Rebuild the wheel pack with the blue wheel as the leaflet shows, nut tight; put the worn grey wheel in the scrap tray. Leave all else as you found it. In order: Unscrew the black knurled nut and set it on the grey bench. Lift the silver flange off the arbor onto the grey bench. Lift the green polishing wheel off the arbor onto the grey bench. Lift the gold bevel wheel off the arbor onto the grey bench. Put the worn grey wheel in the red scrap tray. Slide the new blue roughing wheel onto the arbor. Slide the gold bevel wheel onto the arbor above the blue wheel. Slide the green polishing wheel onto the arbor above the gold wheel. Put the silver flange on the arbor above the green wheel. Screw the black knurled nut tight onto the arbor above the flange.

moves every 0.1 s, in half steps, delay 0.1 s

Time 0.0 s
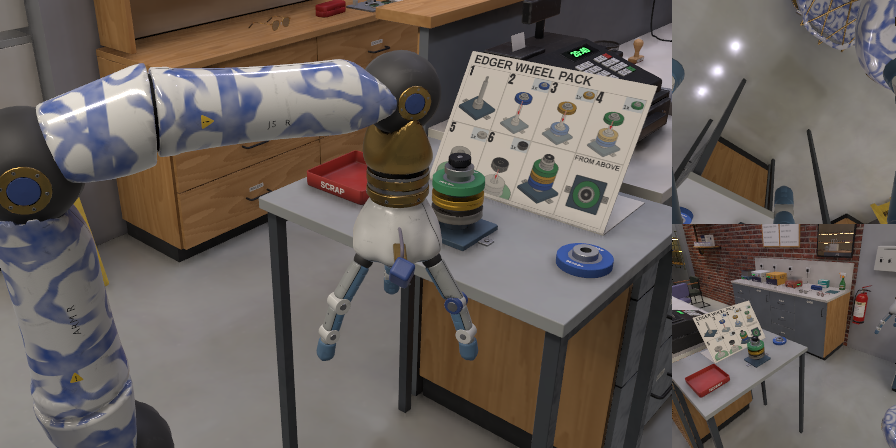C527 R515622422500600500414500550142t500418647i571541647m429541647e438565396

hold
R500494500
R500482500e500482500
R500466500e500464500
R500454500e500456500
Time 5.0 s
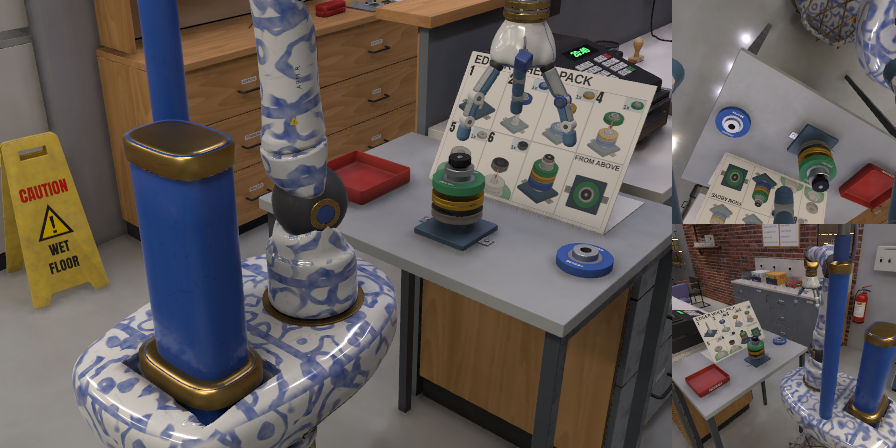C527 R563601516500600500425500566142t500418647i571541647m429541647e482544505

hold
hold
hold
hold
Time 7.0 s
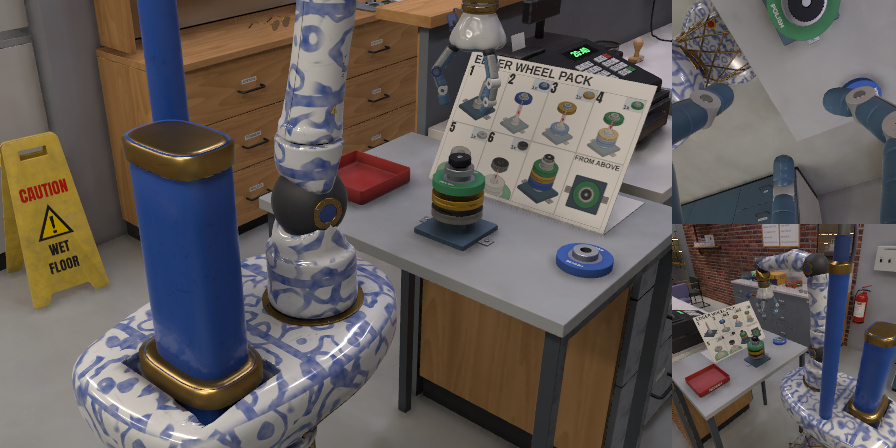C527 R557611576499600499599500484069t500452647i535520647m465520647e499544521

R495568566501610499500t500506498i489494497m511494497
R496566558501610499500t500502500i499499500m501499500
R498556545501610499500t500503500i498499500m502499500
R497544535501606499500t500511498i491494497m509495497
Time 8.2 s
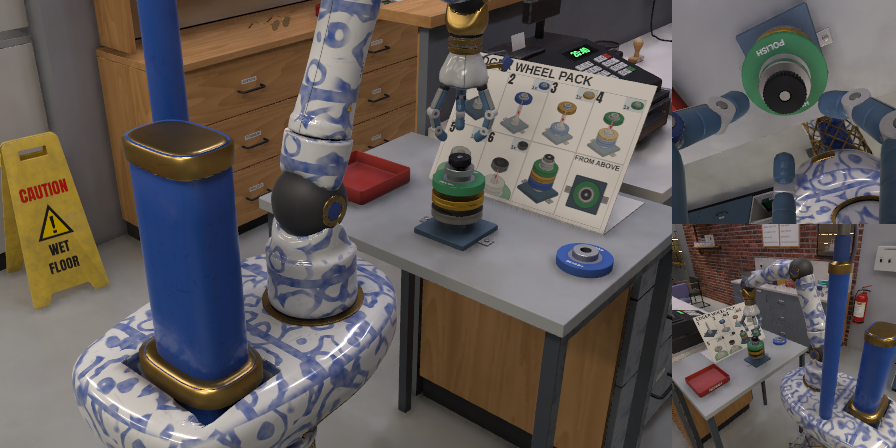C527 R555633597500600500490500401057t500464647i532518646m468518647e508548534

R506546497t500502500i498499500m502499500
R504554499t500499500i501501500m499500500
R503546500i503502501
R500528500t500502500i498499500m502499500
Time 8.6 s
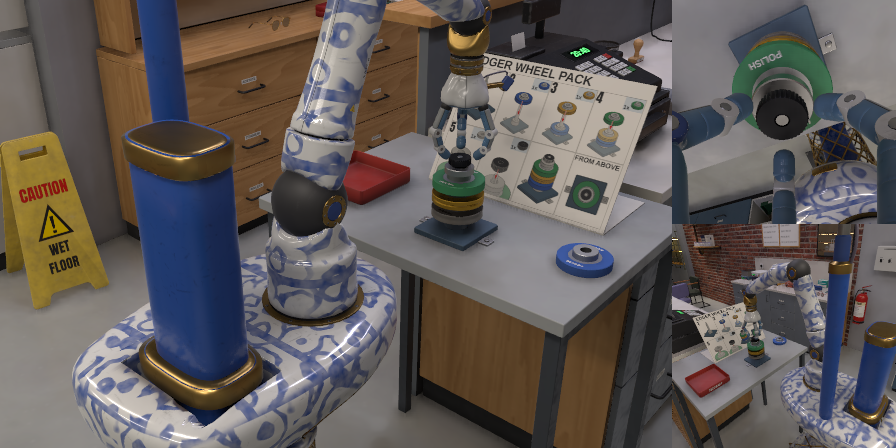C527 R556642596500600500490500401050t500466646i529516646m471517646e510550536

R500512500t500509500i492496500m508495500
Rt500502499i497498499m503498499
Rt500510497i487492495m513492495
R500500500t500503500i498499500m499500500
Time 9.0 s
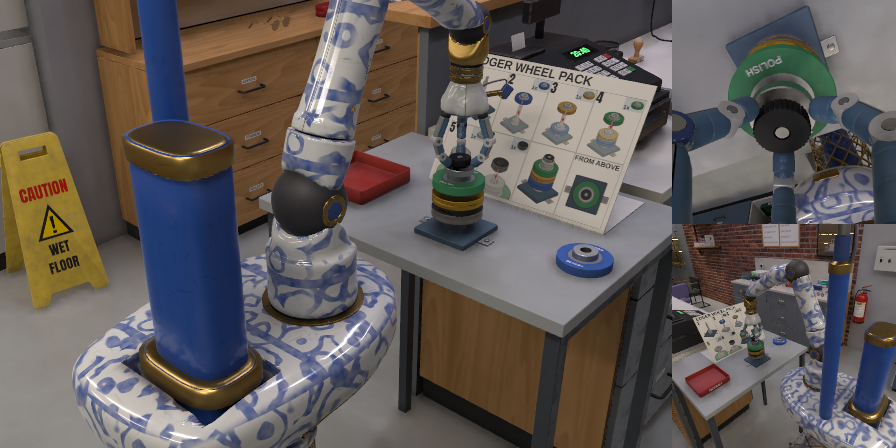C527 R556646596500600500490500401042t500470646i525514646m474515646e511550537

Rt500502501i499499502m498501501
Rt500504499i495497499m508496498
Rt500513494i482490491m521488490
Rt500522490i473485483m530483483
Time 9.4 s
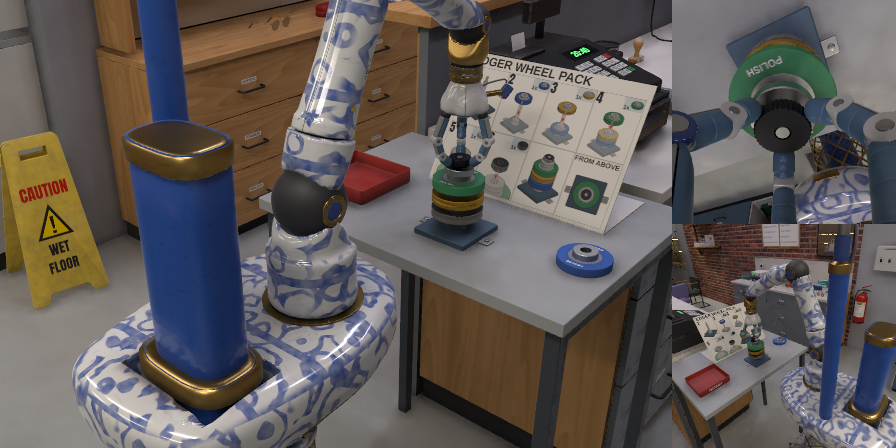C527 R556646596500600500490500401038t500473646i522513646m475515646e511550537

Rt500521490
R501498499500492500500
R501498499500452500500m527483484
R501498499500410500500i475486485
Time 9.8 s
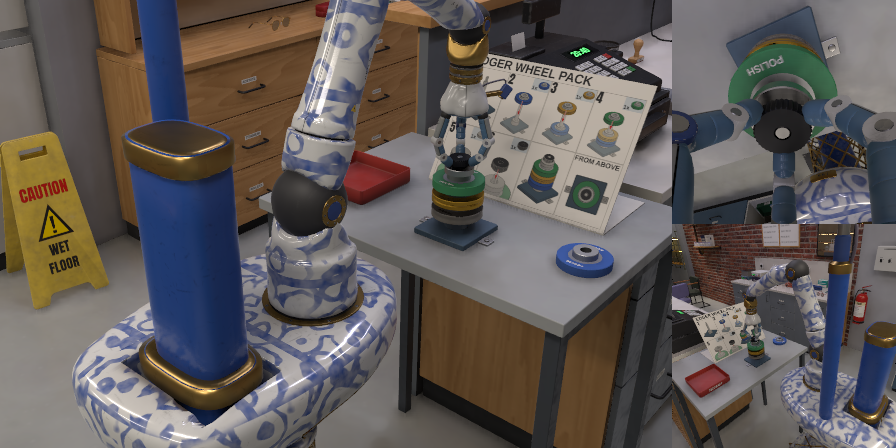C527 R556646596500600500497500400034t500474645i520512645m476513645e511550537

R500498500500390500500i478484486m530487484
R499498499500384500500i482481486m533493483e513500488
R497498497500382500500i483480487m534494484
R500498497500382500500
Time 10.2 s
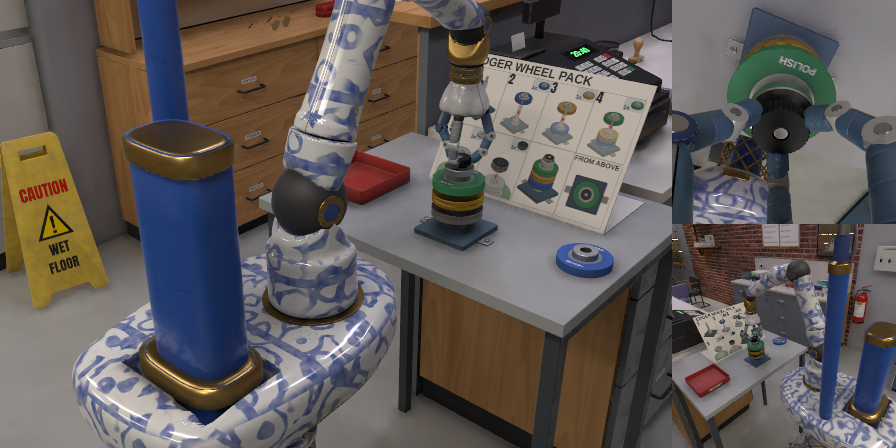C527 R556646597500600500570500428034t500474645i519513645m475510645e513550535

R501498499500384500500t500521490i477483485m529490485
R501498499500384500500
R501498499500386500500
R503498497500384500500
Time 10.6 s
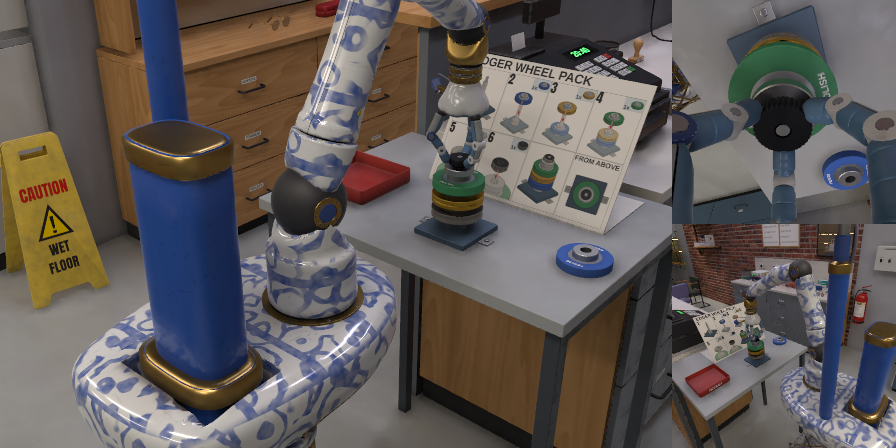C527 R556646597500600500600500507034t500474645i522511645m479513645e515551534

R504498499500384500500m526488486e518504490
R503498500500384500500
R501498499500386500500i473486484m524487486
R501500499499386499500
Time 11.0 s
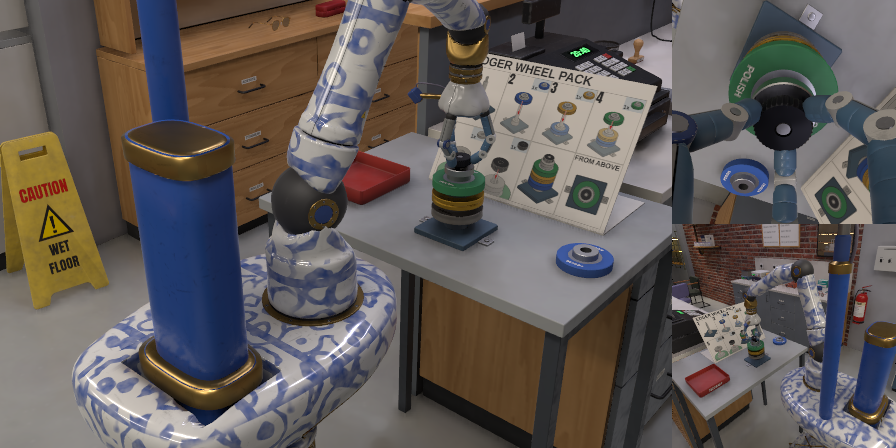C527 R556646597500600501560500580034t500474645i523510645m480513645e518551531

R503500497499384499500
R503498497499384501500e522506486
R503498497499384501500
R504500499500384500500
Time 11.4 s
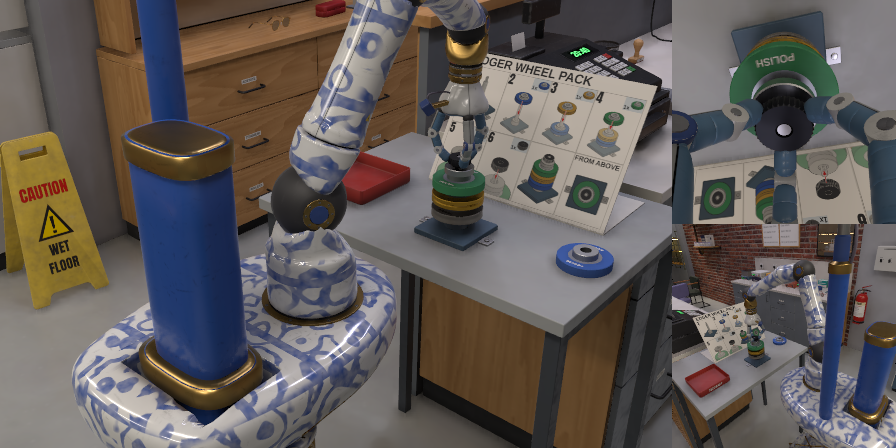C527 R556646597499600500478500598034t500475645i523512645m479513645e522552529

R503500497500384500500
R503500497500386500500
R504500499500386500500e529512482
R503500497500386500500
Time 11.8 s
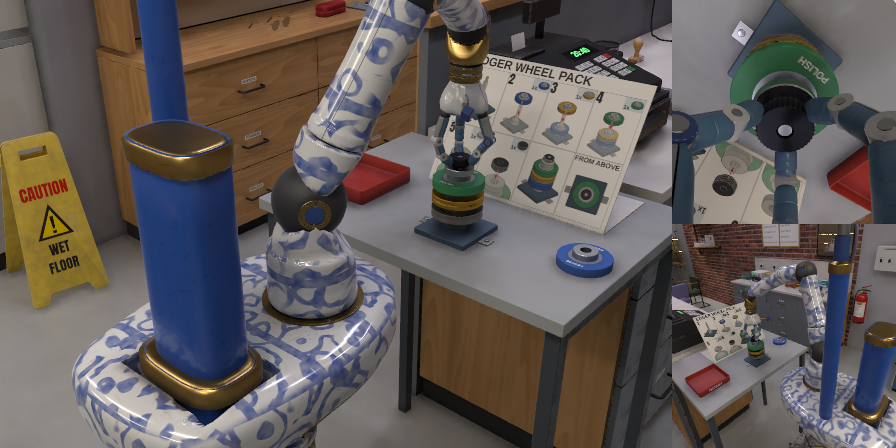C527 R556646597499600500412499547034t500475645i523512645m479514645e526553527

R504500499500384500500
R503500497500384500500
R503500497500384500500
R503500497501392499500t500515493i480487489m520489490e536522481
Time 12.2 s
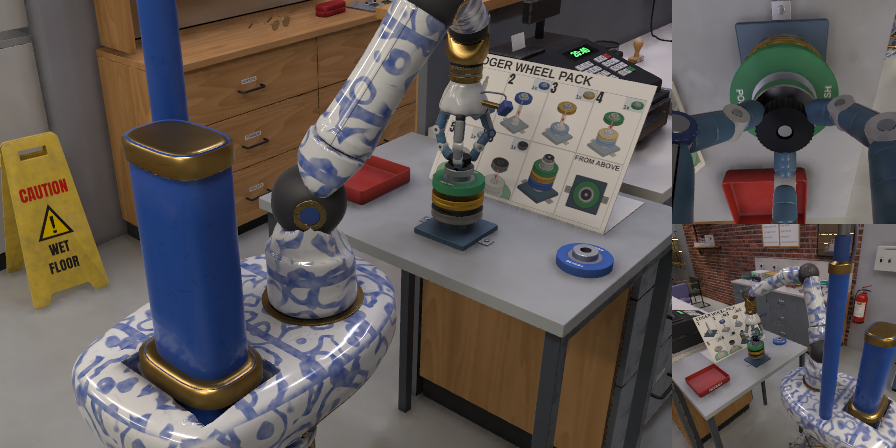C527 R556646597499600500407499464034t500476645i522513645m478514645e533557523

R504500499501432499500t500505498i493495497m508496497
Rt500499500i501500500m500501500
Rt500499500i502500500
R501500499t500498500i503500500m500501500
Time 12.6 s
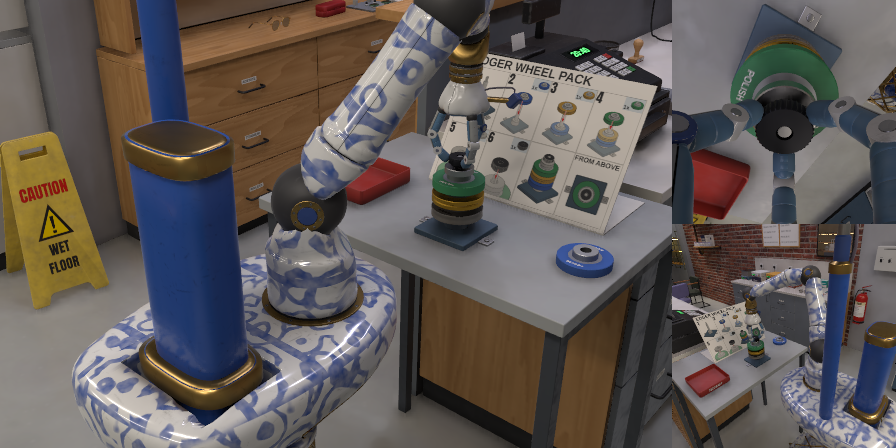C527 R556645597500600500429500429037t500474645i522515645m475514646e538560520

Rt500498500m500501500
Rt500497500i503501500m500501500
Rt500498500
Rm500501499
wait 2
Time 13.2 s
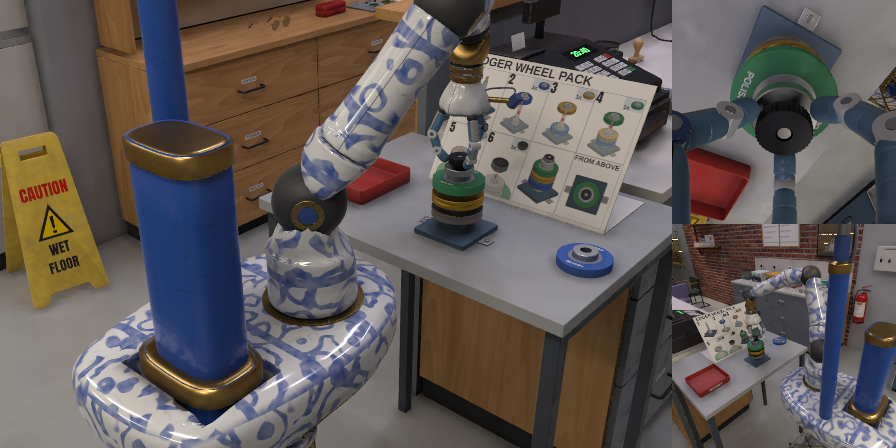C527 R556646596500600500429500430044t500471645i526515645m474516645e538560520

hold
R500500500500548500500
R500500500500596500500
R499498501499612499500
R500498500500616500500m501499500
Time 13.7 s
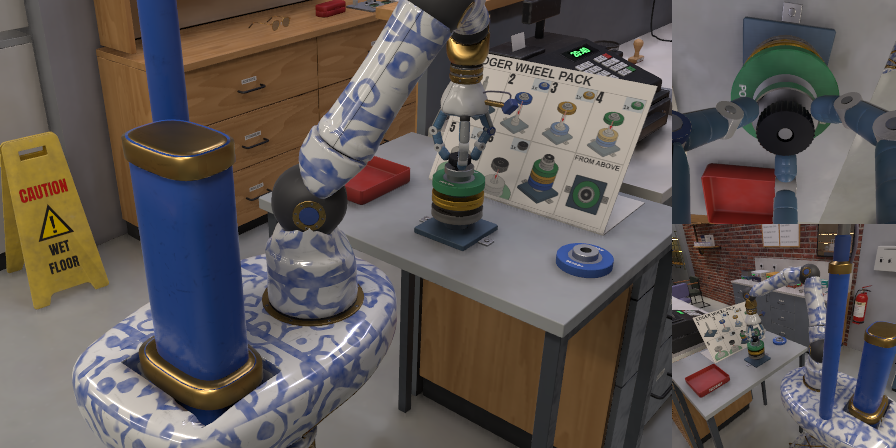C527 R556646596500600500405500468044t500471645i526515645m474517645e534557522

R500498500500616500500t500498501i501501501m499500501
R499500499500614500500t500497501i502501501m498500501
R500500500500614500500t500496501i502501501
R500498500500616500500m498500501
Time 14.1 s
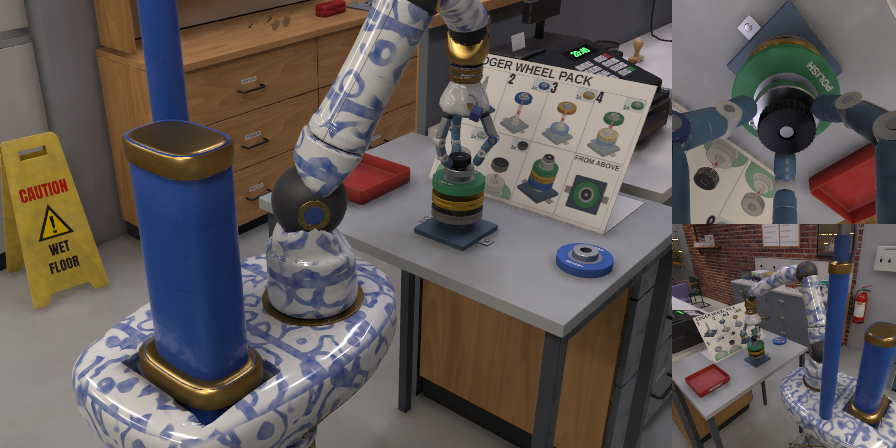C527 R556646596500600500414500551047t500469646i527516646m473516646e527554526

R500498500499616499500t500498501
R500500500499616499500i501501500e485496511
R500500500500614500500
R500498500500616500500
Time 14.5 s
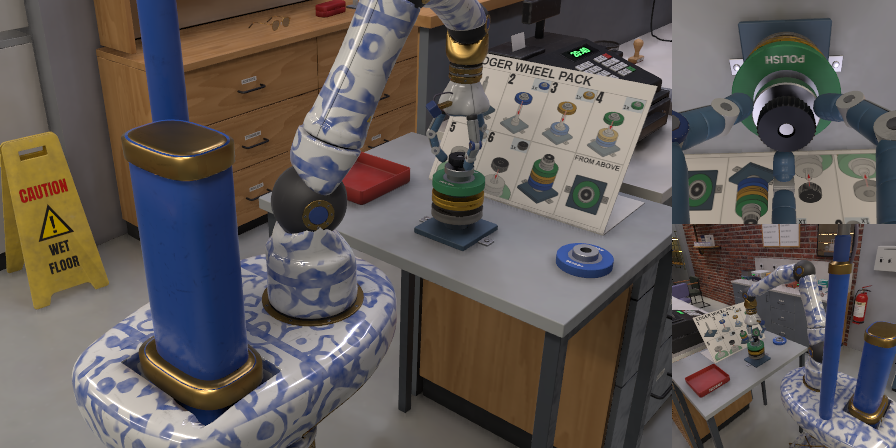C527 R556646596500600500473500596050t500466647i528516646m471517647e522552529

R499498501500616500500
R499500501501614499500
R501500499501614499500
R500500497500616500500
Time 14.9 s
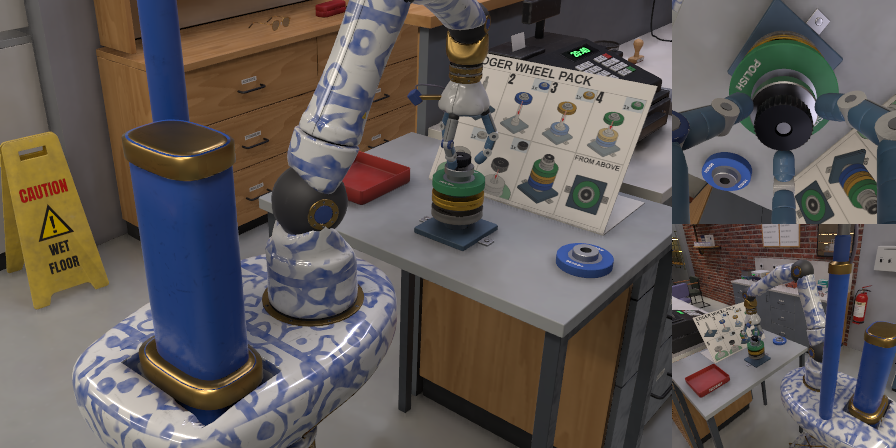C527 R556646596500600500564500577051t500466647i529517646m471517647e519551531

R500500500500616500500
R500500500500616500500
R500498500500616500500
R500498500499616499500
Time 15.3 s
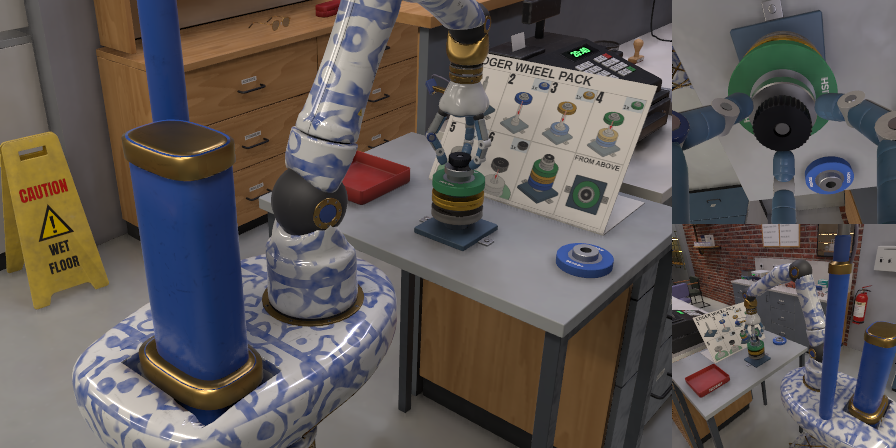C527 R556646596500600500600500500051t500466647i529517646m471517647e516551533

R499500501499616499500
R499500499500614500500e494498503
R499500499501614499500
R500500500501616499500t500503500i498498500m503499500
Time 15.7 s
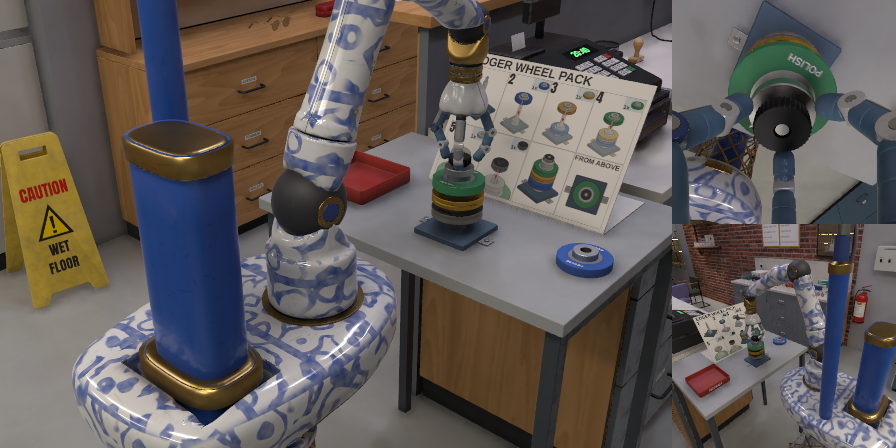C527 R556646596500600500565500424051t500466647i529517646m471517647e513550535

R499500501500616500500t500505500i496497500m505497500
R500498500500608500500t500505500
R500498500500568500500t500505500i496498500m504497500
R500500500500516500500t500504500i496498500m504498500
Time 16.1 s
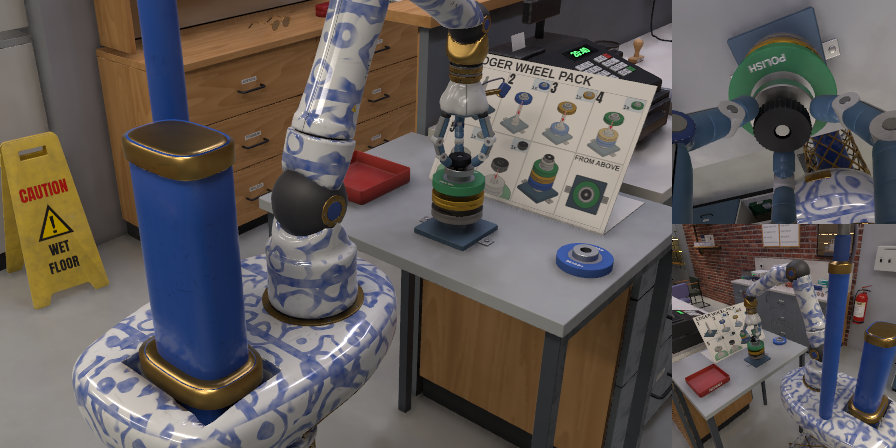C527 R556646596500600500491500400042t500471647i525515646m475514647e511550536

R501500499500454500500t500505498i494497498m507496497
R501500499500406500500t500512495i486492494m515491493
R500500500500384500500m516492493
R501498499500382500500t500512495i487492494m516492493
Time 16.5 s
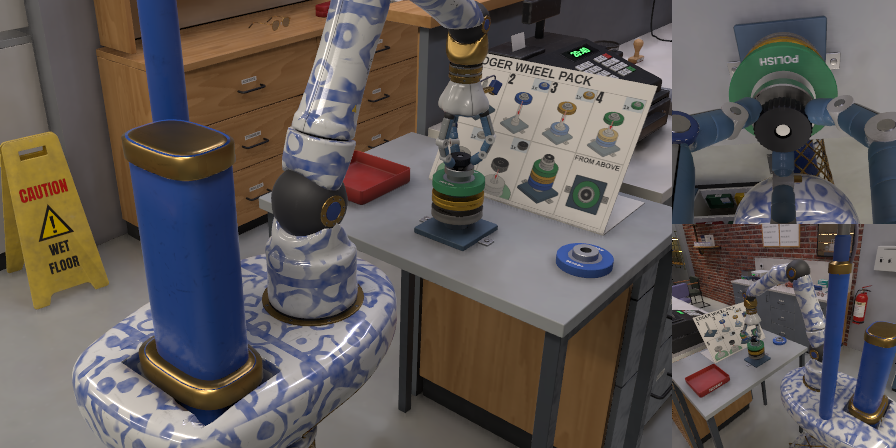C527 R556646596500600500532500405036t500474646i522513646m477513646e512550536

R501498499500382500500t500513495i486491494m518491492
R501498499500380500500t500515494i484491492m519490491e516502488
R501498499500380500500t500516493i483490491m520489490
R501498499500382500500
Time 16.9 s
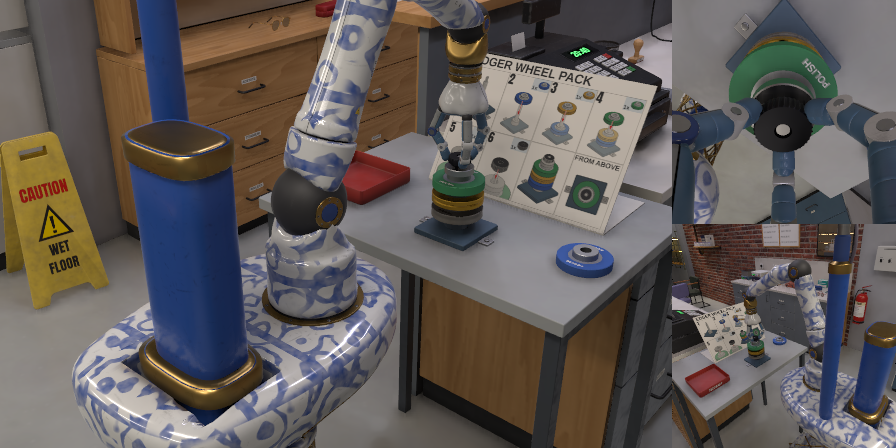C527 R556646596500600500594500465035t500474646i522512645m478512646e514550534

R501498499500382500500t500515494i483491492m519490491
R501498499500380500500
R501498499499380501500
R501498499499382501500
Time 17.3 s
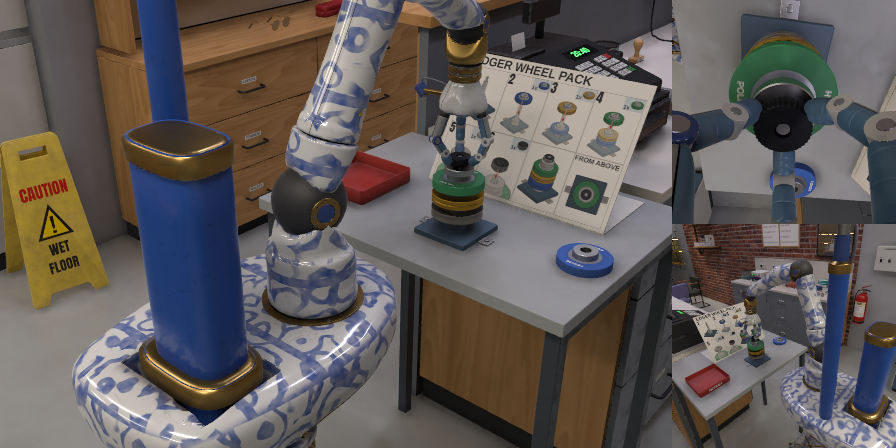C527 R556646597500600500586500551035t500474646i522512646m478513646e516551532

R501500499500382500500
R500500497500382500500i483491492m517489491e519504485
R501498499499380501500
R503498497499380501500
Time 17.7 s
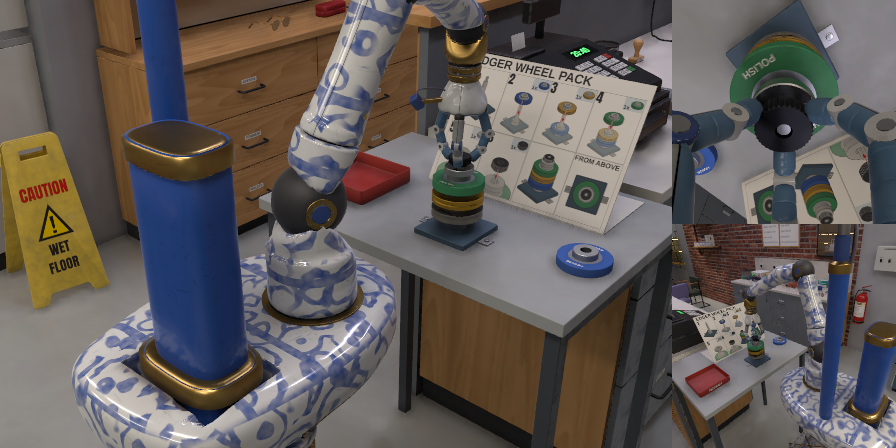C527 R556645597500600500516500599035t500474646i522513646m478513646e520551530

R501500499500382500500
R501500499500382500500t500513494
R501500499500382500500t500513495
R501500499499380501500m516489492e528512483
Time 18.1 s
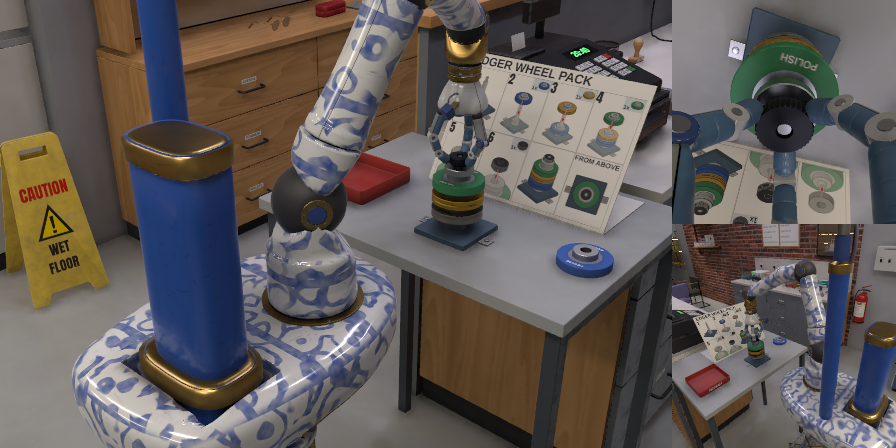C527 R556645597500600500433500575035t500475646i522513646m478513646e524552528

R503500497499382501500m517488491
R503500497500382500500
R501500499500382500500
R501500499499380501500
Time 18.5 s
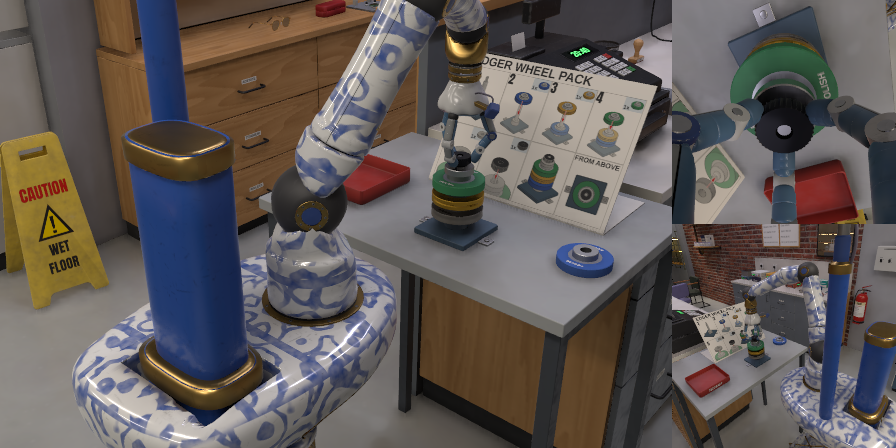C527 R556645596500600500400500495035t500475646i522514645m477513646e529555524

R501500499500382500500e541522479
R501500499500390500500t500510496i489492495m514492494
R501500499500430500500t500503499i496497499m505497499
R501500499500474500500t500499500i501500500m500501500
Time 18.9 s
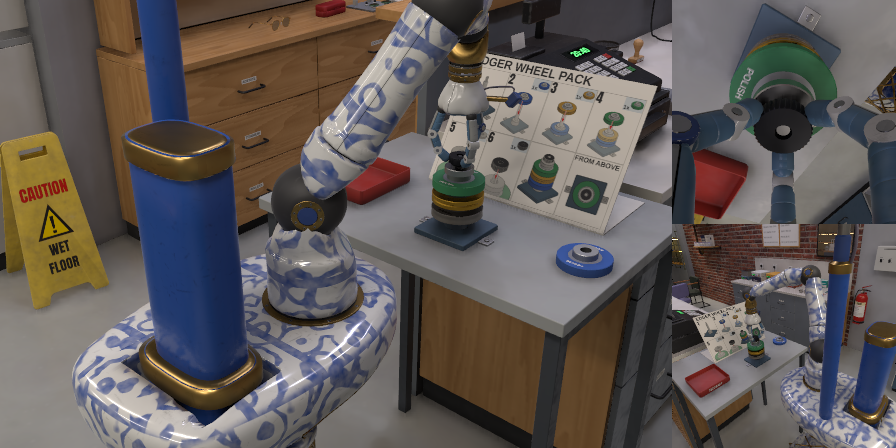C527 R556645596500600500435500424035t500474646i521514645m476513646e537559520

Rt500499500i502501500m500501500
Rt500499500i502501500m499501500
Rt500498500i502501500m499501500
Rt500495500i504502500m497503500
Ri505502500m497503499
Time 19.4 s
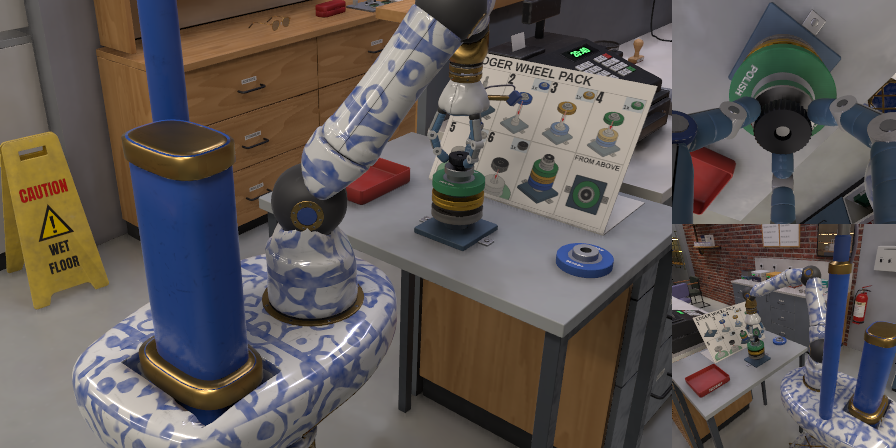C527 R556645596500600500439500421041t500472646i523515646m474514647e538560520

hold
Rt500498500i503501501m499501500
hold
hold
R500500500500550500500
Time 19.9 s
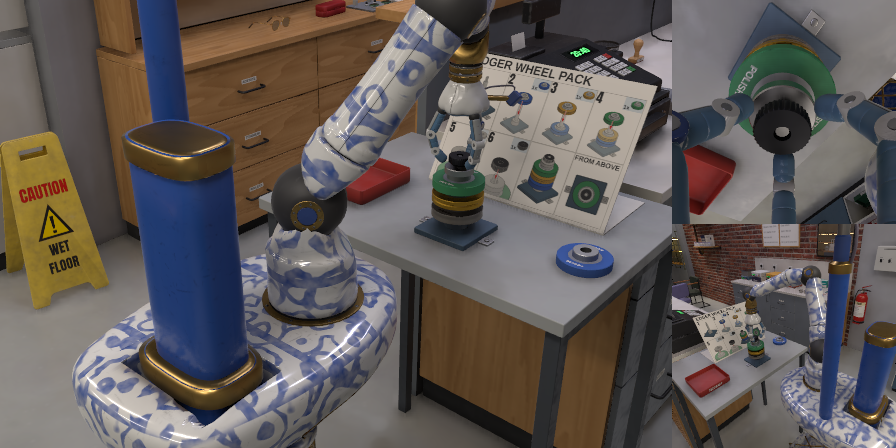C527 R556645596500600500439500421051t500467646i528517647m471517646e538560520

R500500500500598500500
R499498501500616500500
R500498500500618500500
R500500500500618500500
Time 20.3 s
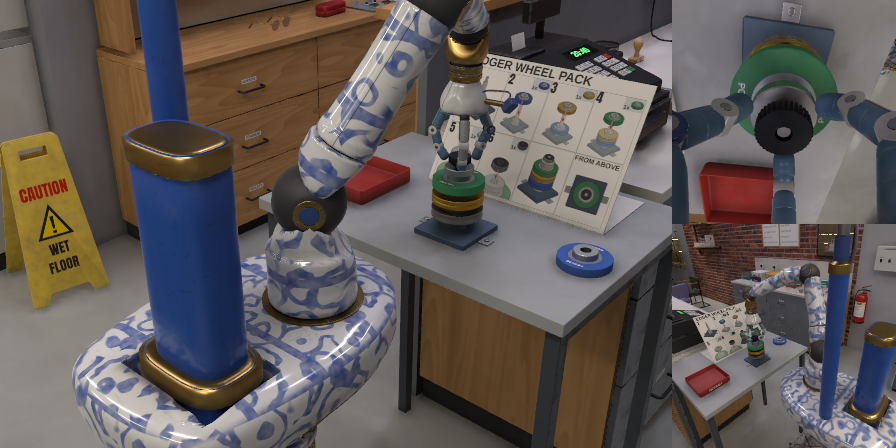C527 R556645596500600500406500467051t500467646i529517647m471517647e533556523

R500500500500620500500
R500498500499620499500
R500498500499618499500
R500500500500618500500
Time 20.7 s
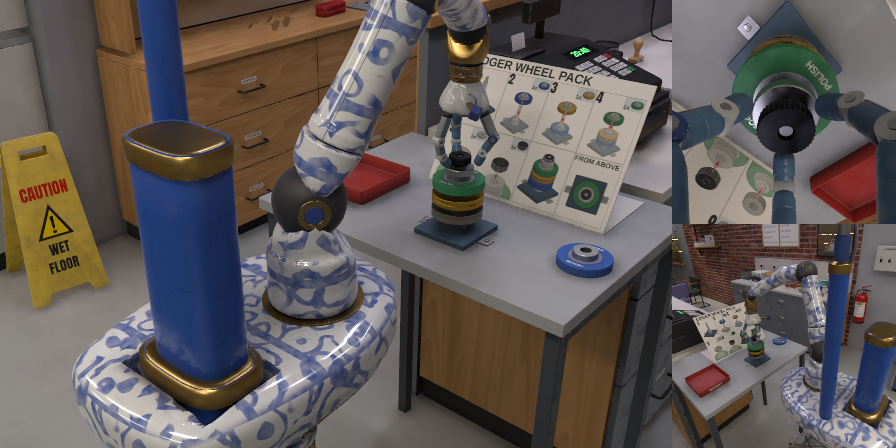C527 R556645596500600500415500553051t500466646i529517647m471517647e526553527

R500500500500618500500
R500498500500616500500e487496509
R500498500500618500500
R501500499500618500500
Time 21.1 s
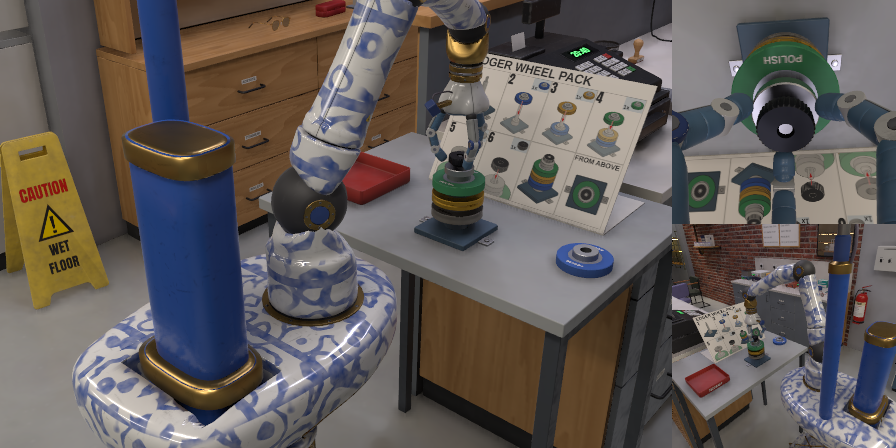C527 R556645596500600500486500599051t500466646i529517647m471517647e521552529

R500500500499618499500
R499500501499618499500
R500500500501618499500
R500500500501618499500
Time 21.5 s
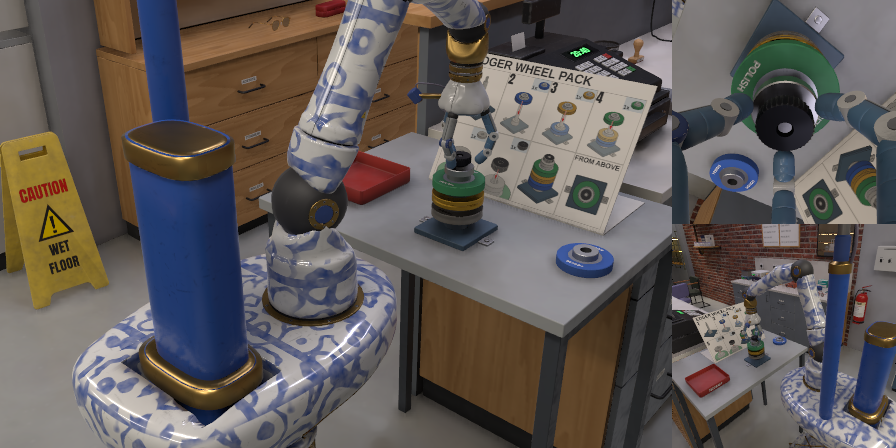C527 R556645596500600499560501580051t500466646i529517647m471517647e518551532

R499498499500618500500
R500498500500618500500
R500500500500618500500
R500500500500618500500
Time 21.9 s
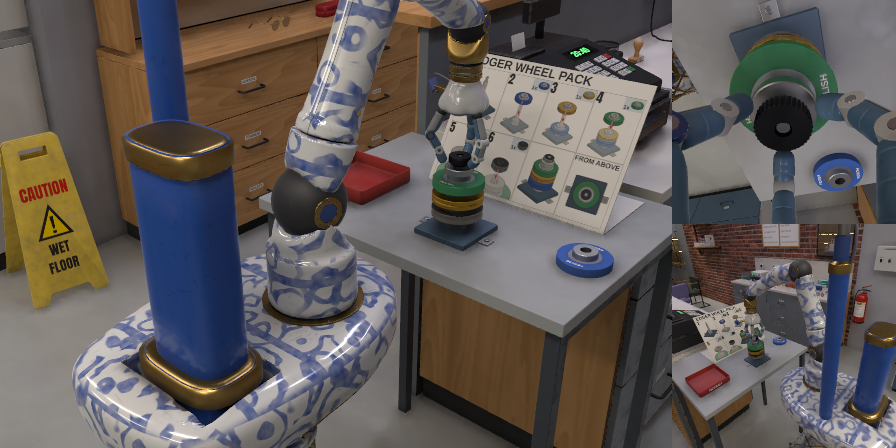C527 R556645596500600500600500493051t500466646i529517647m471517647e515550534

R500500500499618499500e494500503
R500500500499620499500
R500500500500618500500t500502500i498498500m502499500
R500498500501618499500t500504500i496497500m504498500
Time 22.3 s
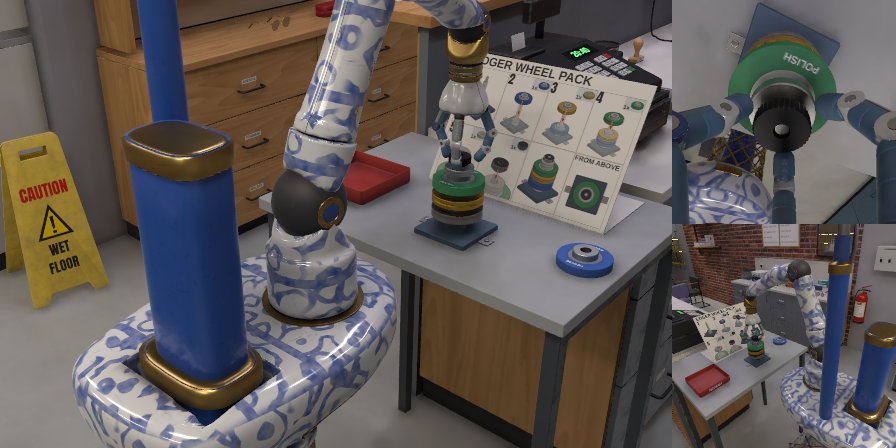C527 R556645596500600500558500418051t500466646i529517647m471517647e513551535

R499498499499610499500t500504500i496497500m504498500
R499500499500570500500t500504500i495497500m504497500
R500500500500518500500t500504500i496498500m504497500
R500500500500454500500t500500501i499499500m501499500
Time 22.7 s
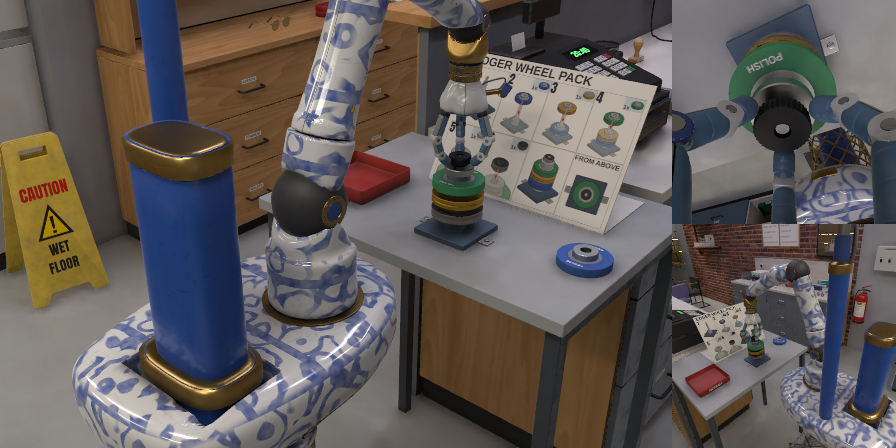C527 R556645596500600500491500400043t500470646i525515647m474515647e511550536

R500500500500406500500t500509497i489493495m512493495
R500500500500384500500t500517492i479487488m523488488
R501500499500382500500t500520491i476485486m525487487
R501498499500382500500t500517493i479487489m522490489
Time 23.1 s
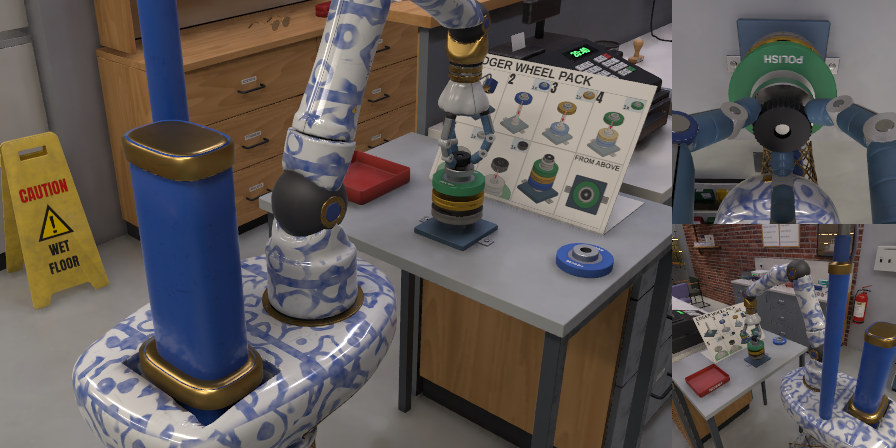C527 R556645596500600500532500405036t500473646i522513646m477512646e512550536

R501498499500382500500t500516493i480487489
R500498500500380500500m521491490e516500488
R501498499500380500500i481488490
R501498499500382503500
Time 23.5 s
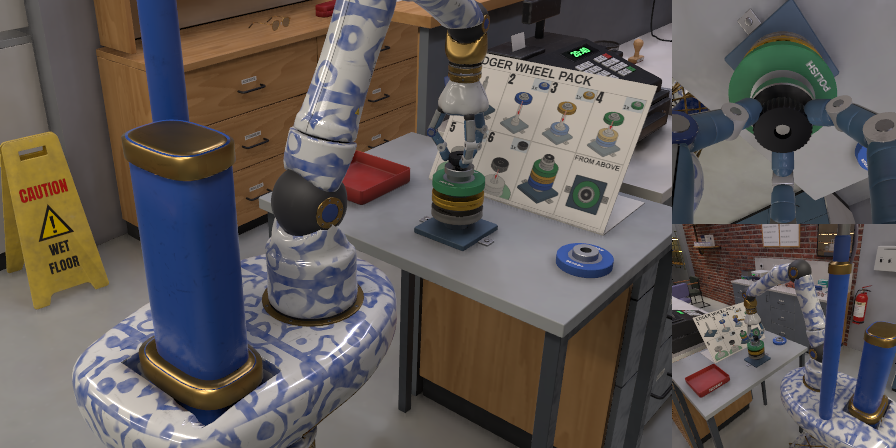C527 R556645597500600500597500476034t500474646i521513646m478512646e514550534

R501498499499382501500
R500498497500382500500
R500498497500382500500
R501498499499382501500
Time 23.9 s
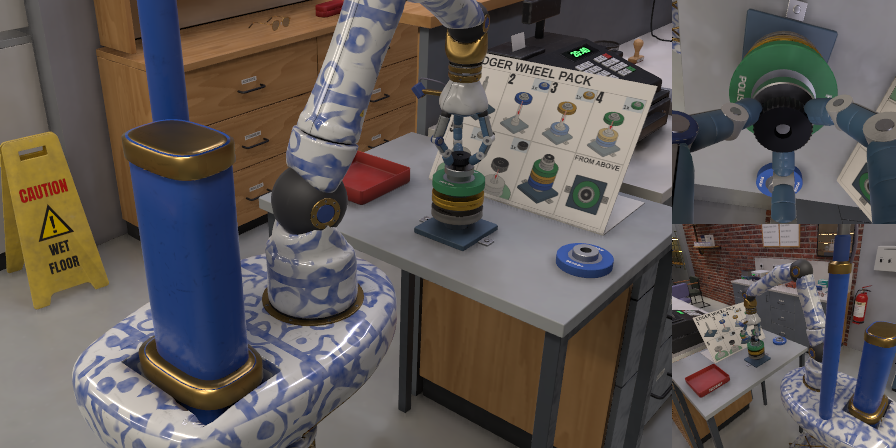C527 R556645597500600500580500560035t500474646i522512646m478512646e517551532

R501498499499380501500
R501498499500382500500e519506485
R501498499500384500500
R503498497499380501500
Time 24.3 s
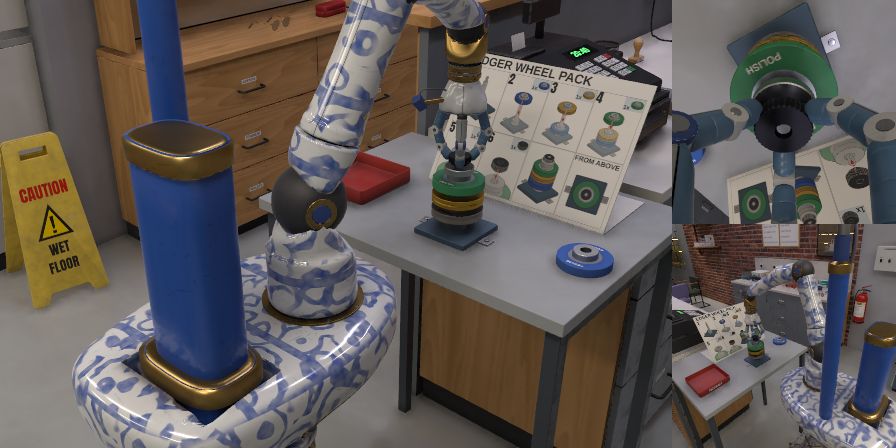C527 R556645597500600500505500600035t500474646i522513646m479513646e520552530

R503498497499380501500i480487489m519489490
R503498497500382500500
R501498499500382500500
R501498499499380501500e531512483
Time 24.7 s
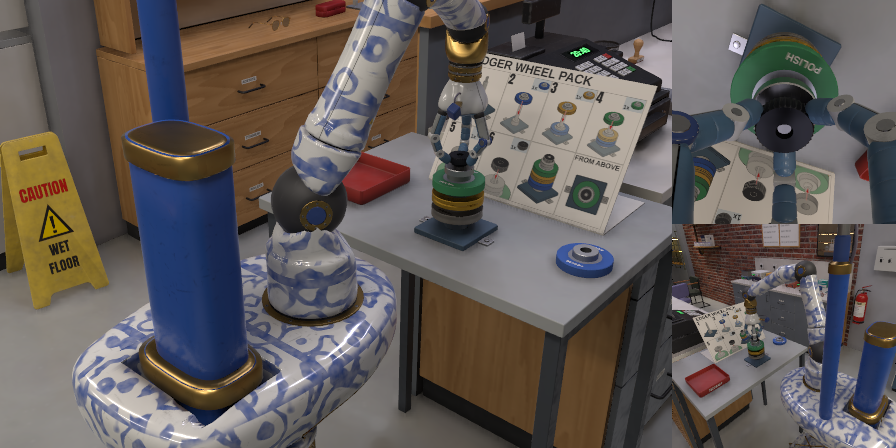C527 R556645597500600500426500567035t500475645i522513646m478513646e524553527

R503498497500382500500
R503498497500382500500
R501500499500382500500
R501500499500384500500i481485490m521490490
